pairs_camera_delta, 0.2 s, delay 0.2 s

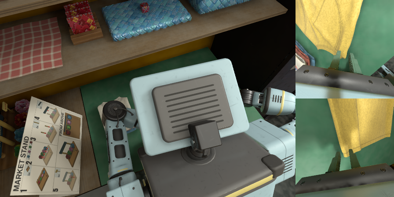R 422 30 1074, -20 15 97, -52 -85 2, 26. L 102 215 977, -21 16 97, 51 86 -3, 26. Base. Camera 980, -4 -52 -86

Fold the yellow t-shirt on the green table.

R: position x=+12 y=+13 z=-11 rotation rx=-5.0 ry=+2.8 rz=-1.4 | L: position x=+11 y=+13 z=-11 rotation rx=-4.9 ry=+3.1 rz=-1.6 | base forward=+0 left=+0 turn_left=+0.0
